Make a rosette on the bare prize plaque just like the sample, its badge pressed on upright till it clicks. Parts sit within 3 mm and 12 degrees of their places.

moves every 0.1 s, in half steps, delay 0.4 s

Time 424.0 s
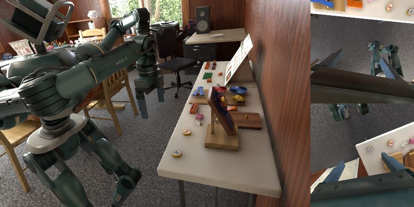C527 R488577402501600500547500588110e433532350 L481561494499600500453499412110e440521555

hold
R500500496500498500500
R499498490500494500500
R496496464500476500500
R494492430500454500500
R492490397500434500500
R487488375500418500500
R485486365500410500500e448502433
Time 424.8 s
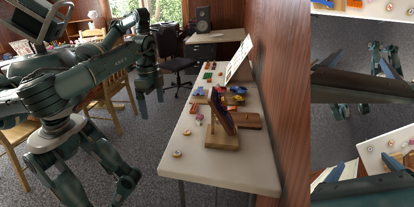C527 R488577400501600500543500590110e432532349 L481561494499600500453499412110e440521555

R486484361500408500500e447496441
R488484361500408500500
R488484361500408500500
R487486365498408500500
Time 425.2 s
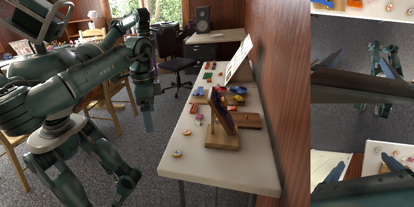C527 R486574376501600500492500600110e425534337 L481561494499600500453499412110e440521555

R489486365498410500500
R489486375500416500500
R490488391500426500500e484490491
R494492422498446500500e492488498
